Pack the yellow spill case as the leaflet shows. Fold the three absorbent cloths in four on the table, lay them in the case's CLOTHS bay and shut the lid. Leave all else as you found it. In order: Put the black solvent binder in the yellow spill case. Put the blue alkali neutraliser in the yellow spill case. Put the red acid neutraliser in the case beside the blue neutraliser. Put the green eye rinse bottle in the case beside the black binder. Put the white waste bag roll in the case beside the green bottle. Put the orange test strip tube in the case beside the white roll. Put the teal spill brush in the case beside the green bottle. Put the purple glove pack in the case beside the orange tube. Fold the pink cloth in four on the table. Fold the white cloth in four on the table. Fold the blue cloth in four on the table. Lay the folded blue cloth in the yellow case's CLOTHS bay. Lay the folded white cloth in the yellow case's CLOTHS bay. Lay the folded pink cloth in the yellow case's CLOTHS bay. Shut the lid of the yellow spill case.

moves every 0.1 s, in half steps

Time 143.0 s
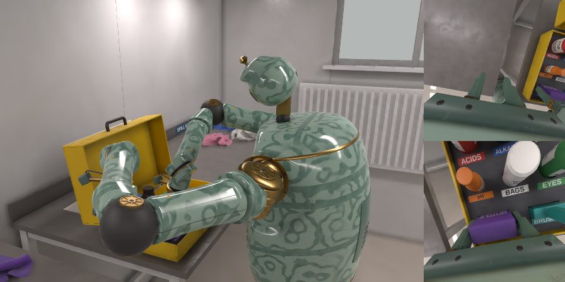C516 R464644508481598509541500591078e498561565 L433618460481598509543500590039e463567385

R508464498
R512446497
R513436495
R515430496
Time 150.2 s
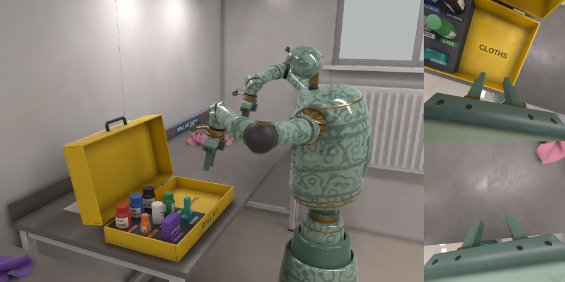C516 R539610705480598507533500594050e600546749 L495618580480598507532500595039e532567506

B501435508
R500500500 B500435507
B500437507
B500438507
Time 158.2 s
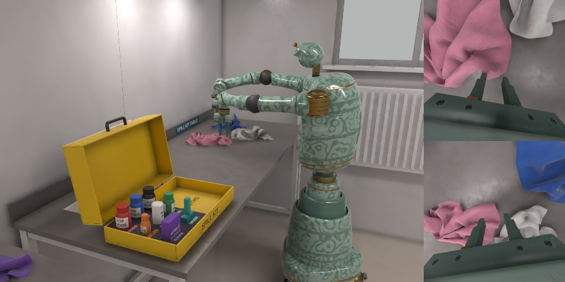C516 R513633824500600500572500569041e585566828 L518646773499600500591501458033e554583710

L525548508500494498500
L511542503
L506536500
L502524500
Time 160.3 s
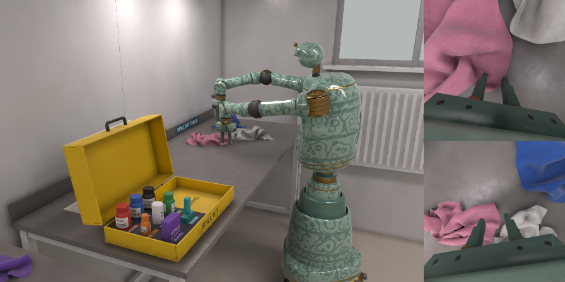C516 R513633824500600500572500569041e585566828 L520658774500600500591500460027e556591712

hold
hold
L502504500500500500497
hold
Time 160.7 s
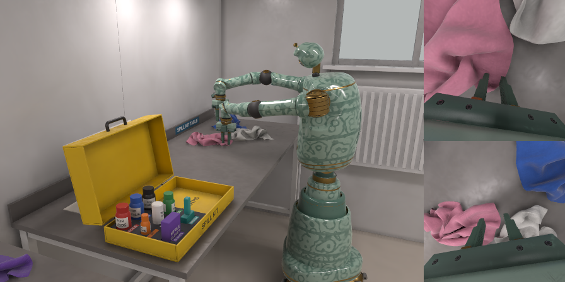C516 R513633824500600500572500569041e585566828 L520658774499600501591501460024e556591712

L501504498500500500497
hold
hold
L501504498498500499500
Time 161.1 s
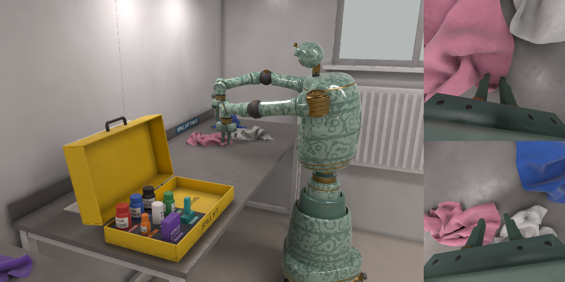C516 R513633824500600500572500569041e585566828 L520658774499600501591501460022e556591711

hold
hold
hold
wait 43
L502506500500500498496
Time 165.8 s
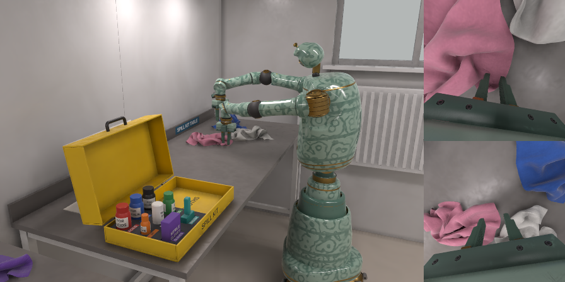C516 R513633824500600500572500569041e585566828 L520658774499600500591501460019e556591712

hold
L501504498500500500497
hold
L501504498500500498497
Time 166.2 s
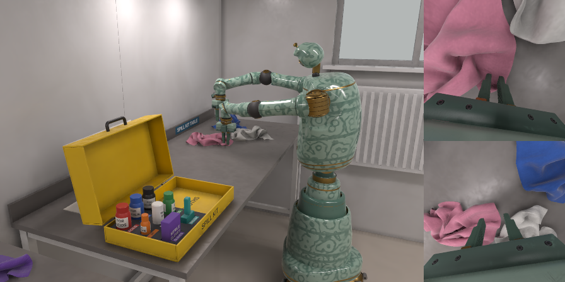C516 R513633824500600500572500569041e585566828 L520658774499600500591501459012e556591711

hold
L502504500498500500497
hold
L501506498500500500497
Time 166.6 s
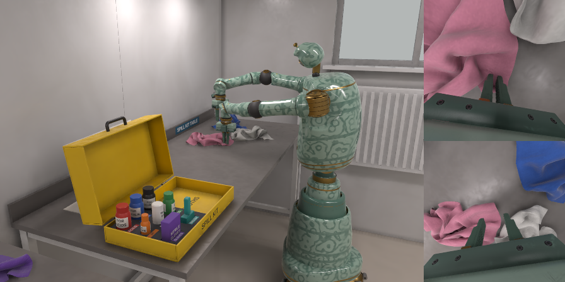C516 R513633824500600500572500569041e585566828 L520658774499600500591501459000e556591712

hold
L501504498
hold
L502504500
hold
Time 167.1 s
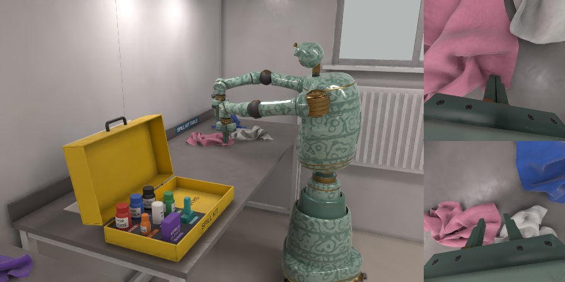C516 R513633824500600500572500569041e585566828 L520658774499600500591501459000e556591712

hold
hold
hold
hold
hold
L501506498
hold
L502504500
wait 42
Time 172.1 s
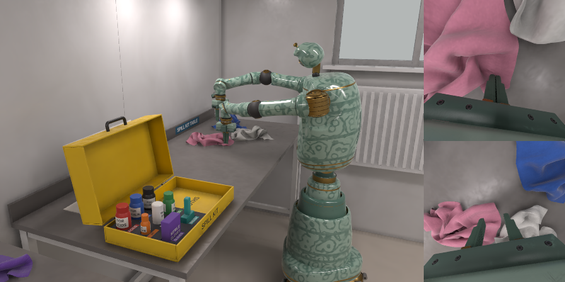C516 R513633824500600500572500569041e585566828 L520658774499600500591501459000e556591712

L502486500
L502476500
L501482498
hold
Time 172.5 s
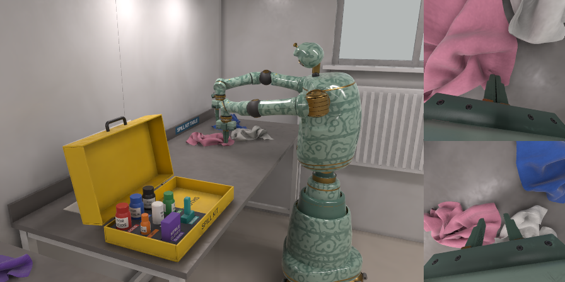C516 R513633824500600500572500569041e585566828 L520655774499600500591501459000e555589711

hold
L500498500
hold
L502498500500500500540
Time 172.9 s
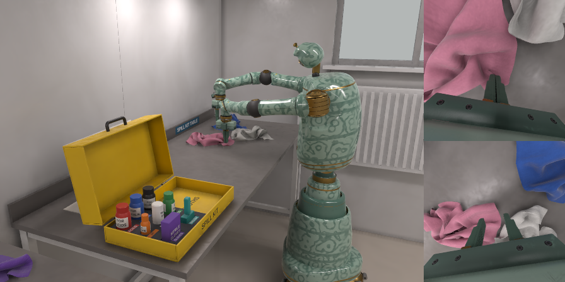C516 R513633824500600500572500569041e585566828 L520655774499600500591501459005e555589711

L502498500500500500540
L500498500500500500530
hold
L502500500
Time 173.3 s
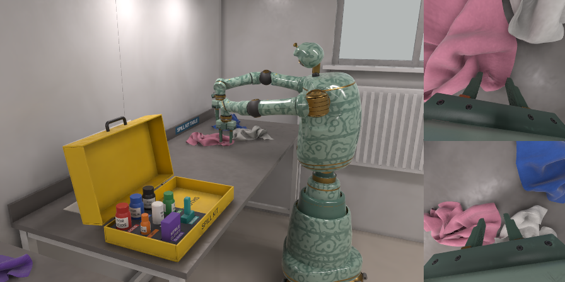C516 R513633824500600500572500569041e585566828 L520654774499600500591501459050e555589711

L502508500
L501512498
L502508500
L500504500
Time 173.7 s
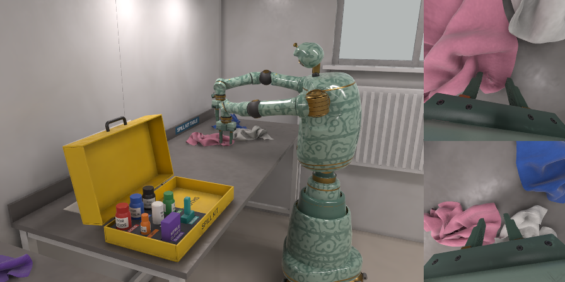C516 R513633824500600500572500569041e585566828 L520656774499600500591501459050e555590711

hold
hold
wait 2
L501500498
L501504498
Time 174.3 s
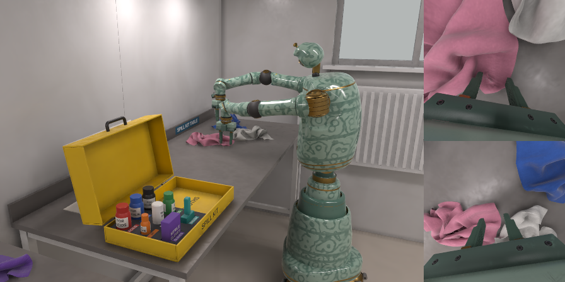C516 R513633824500600500572500569041e585566828 L520657774499600500591501459050e556590711

L500506500
L500506500
L502504500
L502504500500500500493
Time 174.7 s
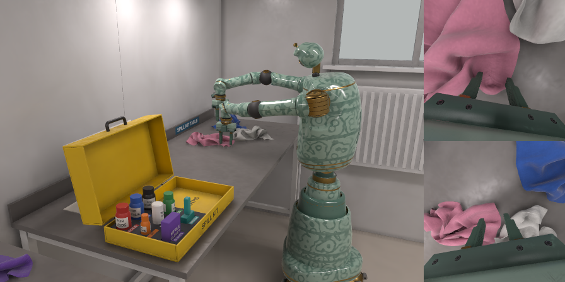C516 R513633824500600500572500569041e585566828 L520658774499600500591501459051e556591711

hold
L502506500
hold
L502504500500500498494
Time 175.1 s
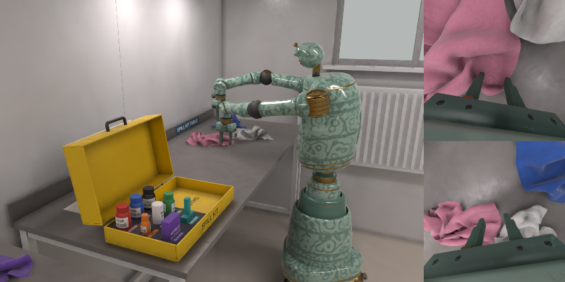C516 R513633824500600500572500569041e585566828 L520658774499600500591501460037e556591712

hold
L504506499500500498494
hold
L504506499500500498494
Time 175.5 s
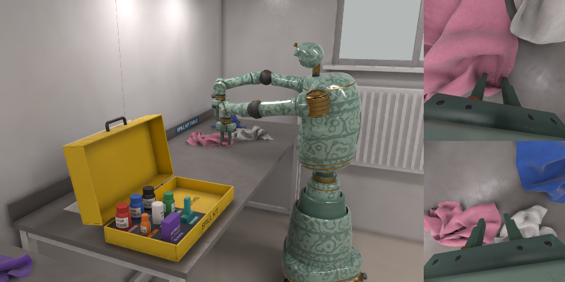C516 R513633824500600500572500569041e585566828 L520658774499600500592501460026e556591712

hold
L502506500500500498497
hold
L503504497500500498496
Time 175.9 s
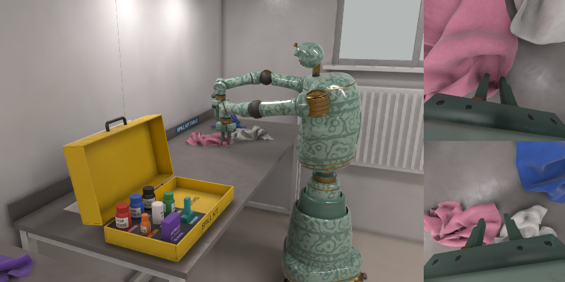C516 R513633824500600500572500569041e585566828 L520658774499600500592501460019e557591712

hold
L502506500500500498494
hold
L504506499500500500497
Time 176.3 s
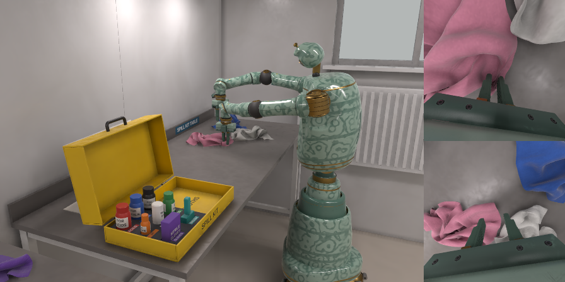C516 R513633824500600500572500569041e585566828 L520658774499600500592501460010e557591712

hold
L504504499500500498497
hold
L502506500
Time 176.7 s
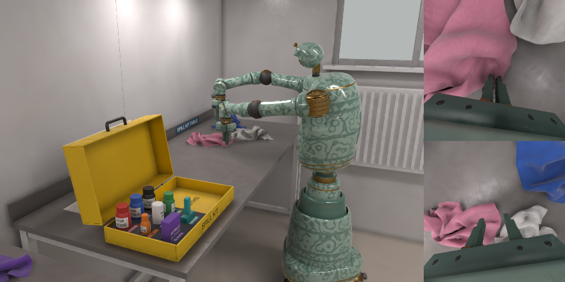C516 R513633824500600500572500569041e585566828 L520658774499600500592501460006e556591712

hold
hold
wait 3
L504504499
hold
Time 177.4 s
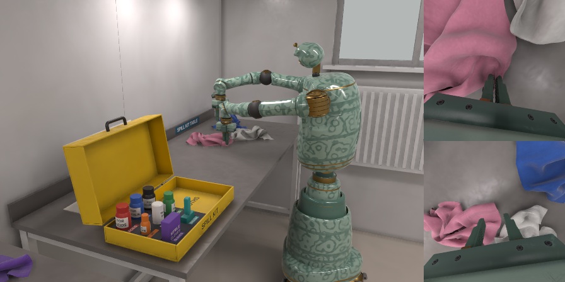C516 R513633824500600500572500569041e585566828 L520658774499600500592501460006e556591712

hold
L502506500
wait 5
L502504500
hold
hold
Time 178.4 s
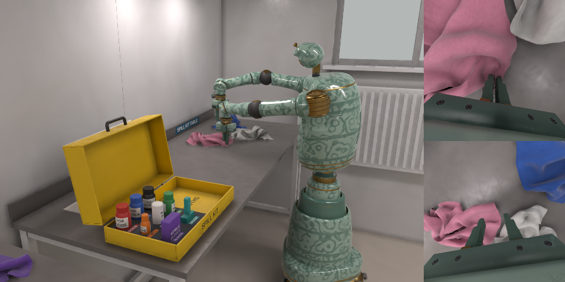C516 R513633824500600500572500569041e585566828 L520658774499600500592501460006e557591712

hold
L501506498
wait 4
L502504500
hold
L502506500
hold
hold
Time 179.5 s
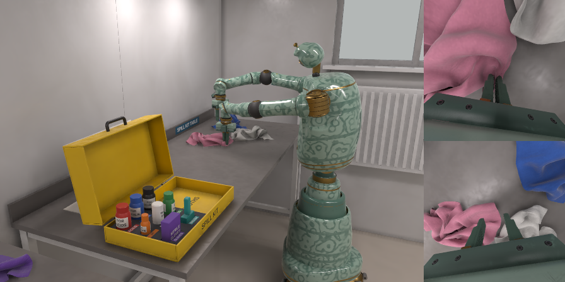C516 R513633824500600500572500569041e585566828 L520658774499600500592501460006e557591712

hold
hold
L501504498
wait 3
L502506500
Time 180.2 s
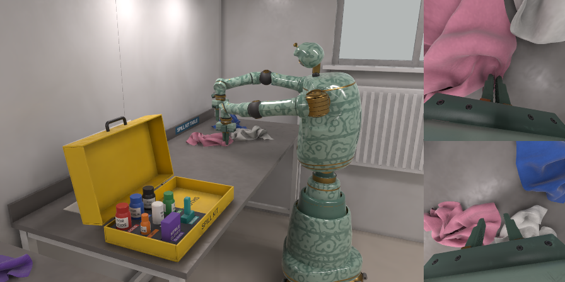C516 R513633824500600500572500569041e585566828 L520658774499600500592501460006e556591712

hold
L504506499500500500495
hold
L501504498500500498500
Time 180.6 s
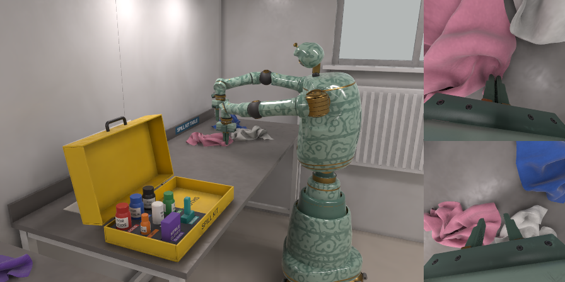C516 R513633824500600500572500569041e585566828 L520658774499600500592501460003e556591712

hold
L502506500
hold
hold
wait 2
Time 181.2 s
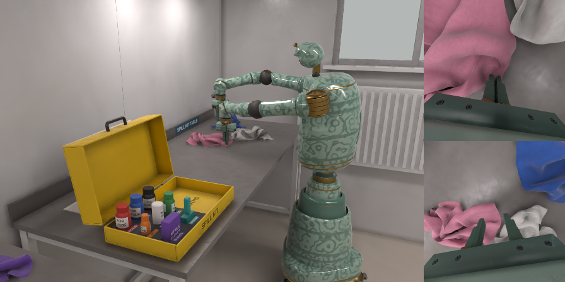C516 R513633824500600500572500569041e585566828 L520658774499600500592501460003e557591712

L502490500
L501480498
L503466495
L508456490
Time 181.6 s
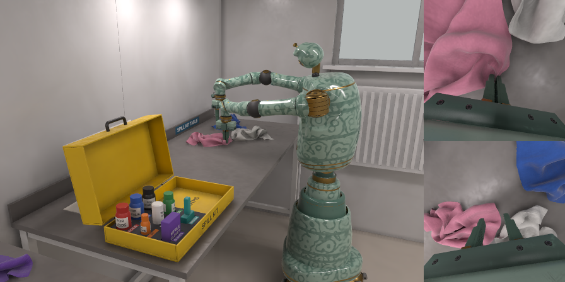C516 R513633824500600500572500569041e585566828 L520654774499600500592500460003e555589710

L512454481
L515458469
L517460463
L519460460
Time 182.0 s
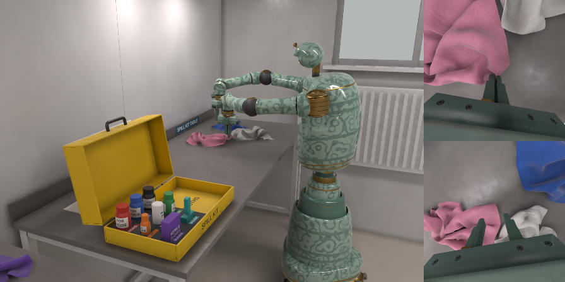C516 R513633824500600500572500569041e585566828 L523645768499600500592501460003e548585699

L519462462
L519462462
L519462460
L519460460
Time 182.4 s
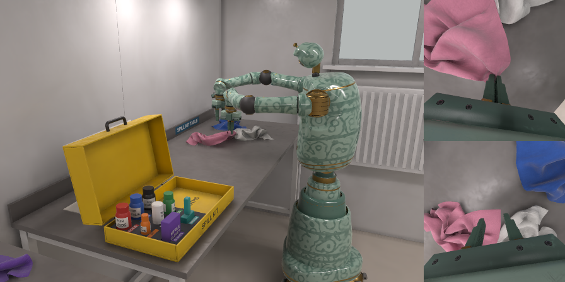C516 R513633824500600500572500569041e585566828 L527637760499600500592501460003e543580689

L519460460
L519460462500498498500
L517460461500496498500
L515462461500494498500
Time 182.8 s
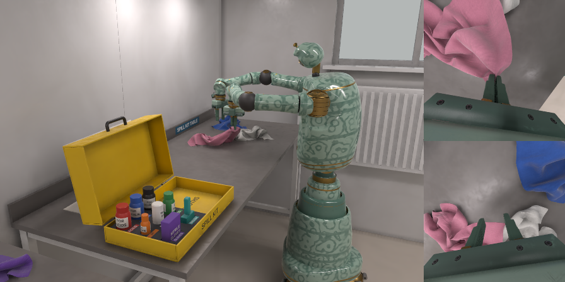C516 R513633824500600500572500569041e585566828 L531628751499600501592501461003e541574679

L514462459500494498500
L516460459498494499500
L517460461498494500500
L515462461500494500500
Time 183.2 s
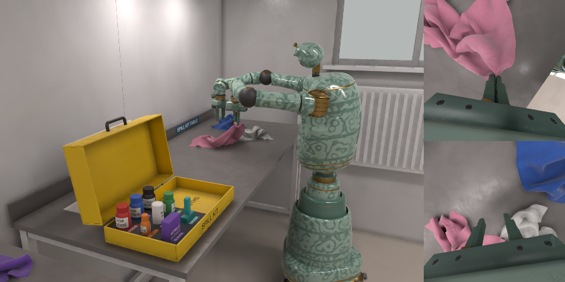C516 R513633824500600500572500569041e585566828 L534620743499600500594501466003e541567670

L514462459500494498500
L515462461500492498500
L514466465500494498500
L511470470500496498500
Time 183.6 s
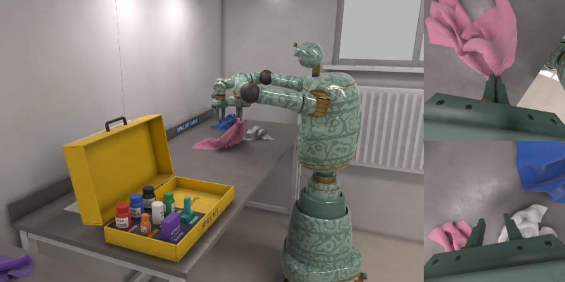C516 R513633824500600500572500569041e585566828 L536612735500600501595500470003e542561662

L509476477
L506484484500498500500
L504492493500498500500
hold
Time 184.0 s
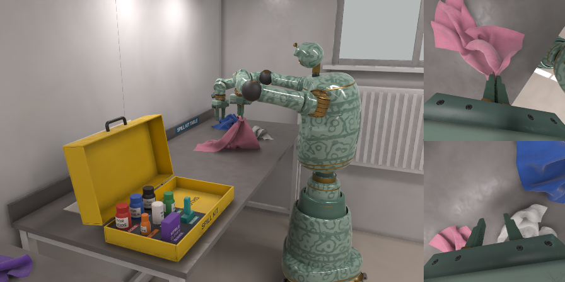C516 R513633824500600500572500569041e585566828 L538609731500600501596500472003e543558658

hold
hold
hold
hold
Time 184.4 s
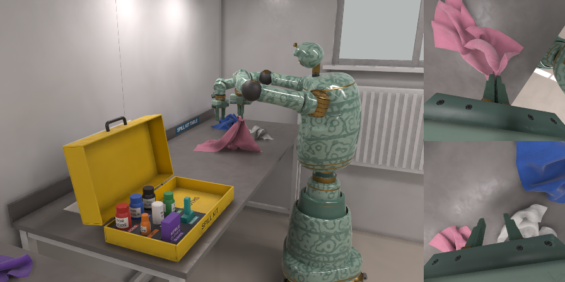C516 R513633824500600500572500569041e585566828 L538609731500600500596500472003e543558658

hold
hold
R511494487500506500500 L497500497
R522490472500512500500 L494502493
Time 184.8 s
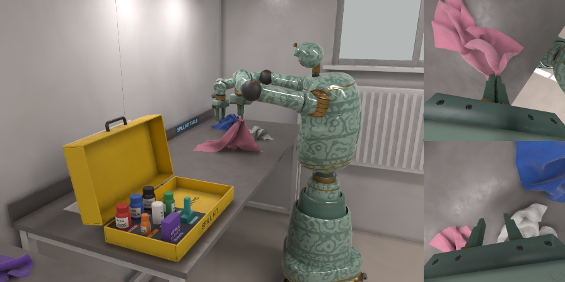C516 R514633823500600500573500568041e585565828 L537609731500600500596500472003e543558658

R533484459500518500500 L492506492
R540482448500522500500 L491508490
R545480441500524500500 L489508490
R546480439500526498503 L487508489
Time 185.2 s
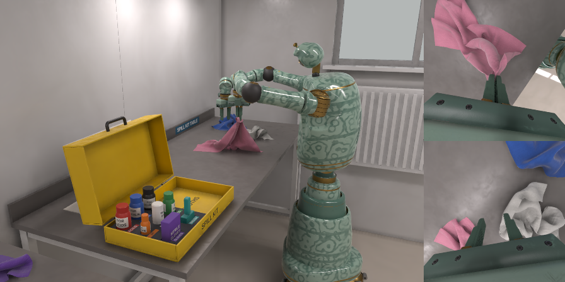C516 R522630812499600500583500556041e590560833 L535611729500600500596500472003e543560657

R548478438500528498500 L487510489
R550478436500528498500 L487510489
R548480438500526500500 L487508489
R548480438498526500500 L487508489
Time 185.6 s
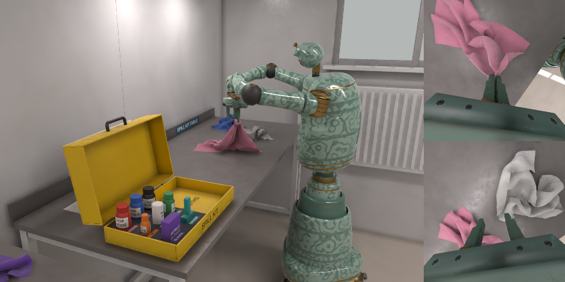C516 R532625799499600501592500538044e593556835 L532613727500600500596500472003e542562655

R548480438498526499500 L487510489
R548482436500528498503 L487510489
R543490435500528498500 L487512489
R543498433500526498500 L487512489
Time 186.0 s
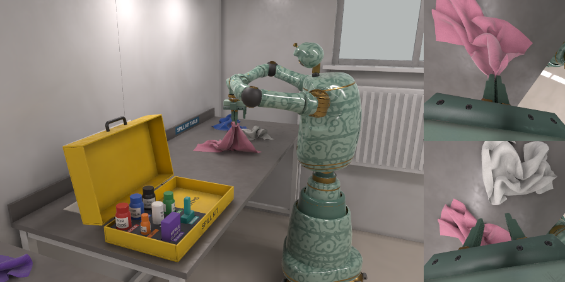C516 R542622785500600501598500518047e593553834 L529615724500600500596500472003e542565653

R539508434498524499500 L487512489
R537516435498526500500 L487514489
R535522433500526500500 L487516489
R534524431500524500500 L487516489
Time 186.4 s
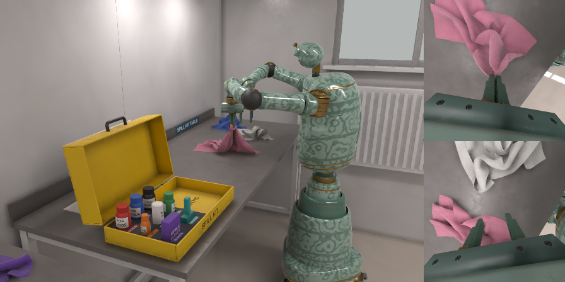C516 R550625771500600501600500499047e589555829 L526619722500600501596500472003e542567651

R534524431498526499500 L484516487
R533522434498526499500 L486516487
R535524433500524500500 L487516489
R534524431500524500500 L487516489
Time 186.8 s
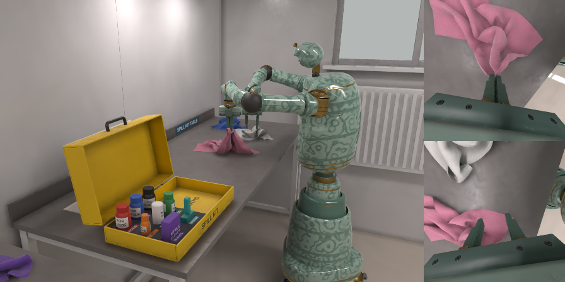C516 R557631756500600501598500480047e582558821 L522622720500600500596500472003e542570650

R530522439498522500500 L487512489
R524518450498520500500 L489510490
R520512464498514500500 L493508496
R516508473500510500500 L497506497
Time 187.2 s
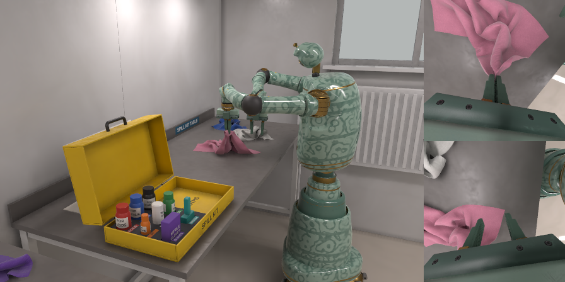C516 R562635745500600500594500466047e578562814 L520625718500600500596500472003e543572649

R509504485 L500502498
hold
hold
hold
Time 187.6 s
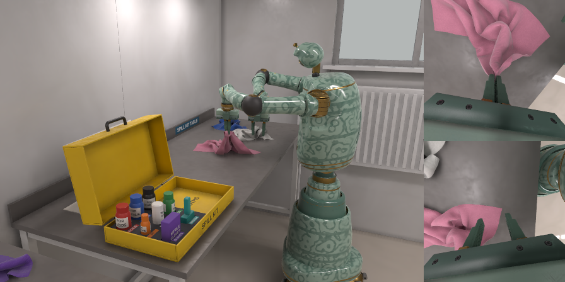C516 R563635743500600500593500464047e577562812 L520626718500600501596500472003e543573648

hold
hold
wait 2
R498508499500506500500
R495516497500514500500
